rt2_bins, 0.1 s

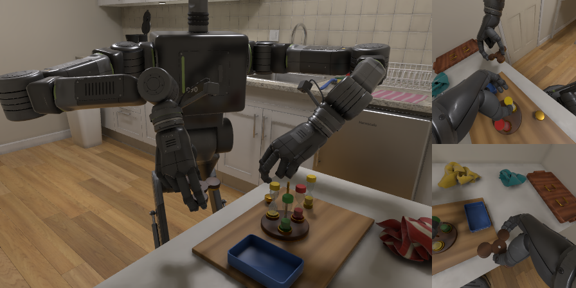R 472 -125 144, -12 34 -93, 95 -23 -21, 60, tips 15 9 125, 24 85 125, 7 84 126, -10 42 56, -22 42 51. L 443 67 144, -33 -8 -94, -23 97 -1, 38, tips 14 -20 124, 24 -73 125, 6 -73 125, -10 -40 66, -22 -39 59. Base. Camera 1035 -265 463, -89 28 -35, 30 95 0

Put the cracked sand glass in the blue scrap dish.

0 128 128 128 128 128 128 134 128 128 128 128 128 128 128 128 128 128 128 128 128 128 128 128 128 120 128 128 128 155 128 128 128 128 128 128 128 127 128 128 128 128 128 128 128 128 128 128
